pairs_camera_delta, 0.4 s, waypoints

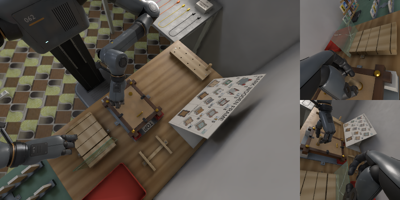R -306 163 522, -3 34 94, 97 -21 10, 9, tips 17 28 108, 25 64 109, 6 44 75, -13 40 66. L -165 -2 727, -5 32 95, 5 -95 32, 21, tips 17 -28 123, 25 -66 125, 6 -66 125, -13 -40 67. Base. Camera 805, 4 -34 -94

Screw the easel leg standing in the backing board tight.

R: position x=-1 y=+0 z=+0 grip=-1 thumb thumb_x=+0 thumb_y=+0 thumb_z=+0 index index_x=+0 index_y=+0 index_z=+0 middle middle_x=+0 middle_y=+0 middle_z=+0 ring ring_x=+0 ring_y=+0 ring_z=+0 | L: position x=-1 y=+0 z=+0 rotation rx=+0.8 ry=-9.2 rz=-26.8 grip=+1 thumb thumb_x=+0 thumb_y=+0 thumb_z=+0 index index_x=+0 index_y=+0 index_z=+0 middle middle_x=+0 middle_y=+0 middle_z=+0 ring ring_x=+0 ring_y=+0 ring_z=+0 | base forward=+0 left=+0 turn_left=+0.0
